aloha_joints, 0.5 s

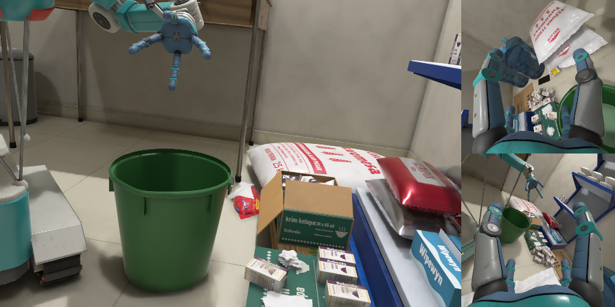R joints 36 34 -13 97 117 -78 24, 446 -111 550, -21 97 -9, 96 19 -18, 126, tips 0 -73 123, 72 0 123, 0 72 123, -72 0 123. L joints -30 22 34 134 105 -57 18, 302 370 522, 73 -57 -37, -63 -78 -4, 126, tips 0 73 123, 73 0 123, 0 -73 123, -73 0 123. Torso joints 74. Camera 970 23 567, -75 59 -31, 59 80 10
[-0.518, 0.378, 0.599, 2.335, 1.828, -0.993, 0.317, 1.00, 0.000, 0.073, 0.123, 0.073, 0.000, 0.123, 0.000, -0.073, 0.123, -0.073, 0.000, 0.123, 0.633, 0.589, -0.228, 1.698, 2.048, -1.362, 0.425, 1.00, 0.000, -0.073, 0.123, 0.072, 0.000, 0.123, 0.000, 0.072, 0.123, -0.072, 0.000, 0.123, 0.074]

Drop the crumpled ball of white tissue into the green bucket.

[-0.528, 0.395, 0.608, 2.352, 1.903, -0.945, 0.256, 1.00, 0.000, 0.073, 0.123, 0.073, 0.000, 0.123, 0.000, -0.073, 0.123, -0.073, 0.000, 0.123, 0.655, 0.586, -0.174, 1.772, 2.018, -1.371, 0.470, 1.00, 0.000, -0.073, 0.123, 0.072, 0.000, 0.123, 0.000, 0.072, 0.123, -0.072, 0.000, 0.123, 0.022]
